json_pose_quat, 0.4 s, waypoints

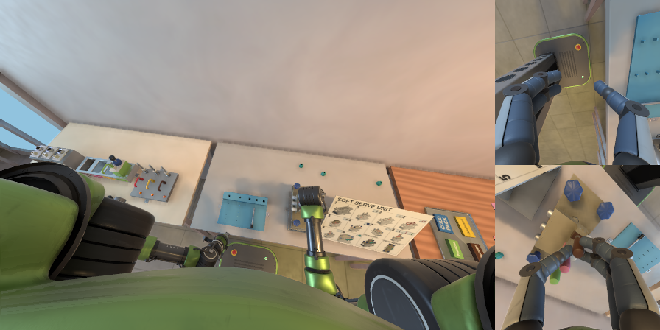R 388 -231 213, -2 2 -100, -66 75 2, 7, tips 0 -14 145, 12 12 146, -12 8 146. L 148 148 78, 0 0 -100, 97 -26 0, 48, tips 0 34 146, 12 -32 147, -12 -32 146. Base. Camera 98 12 1022, 50 8 -86, 16 -99 0
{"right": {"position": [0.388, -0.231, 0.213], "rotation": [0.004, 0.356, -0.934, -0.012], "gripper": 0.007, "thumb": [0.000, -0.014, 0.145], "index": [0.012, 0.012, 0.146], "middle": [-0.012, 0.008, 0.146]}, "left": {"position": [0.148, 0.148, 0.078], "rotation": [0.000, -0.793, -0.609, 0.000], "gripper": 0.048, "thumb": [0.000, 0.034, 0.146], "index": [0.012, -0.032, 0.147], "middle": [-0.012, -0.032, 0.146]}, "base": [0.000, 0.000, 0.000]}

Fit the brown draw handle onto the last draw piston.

{"right": {"gripper": 0.016, "thumb": [0.000, -0.019, 0.145], "index": [0.012, 0.017, 0.147], "middle": [-0.012, 0.014, 0.146]}, "left": {"gripper": 0.049, "index": [0.012, -0.033, 0.146]}}
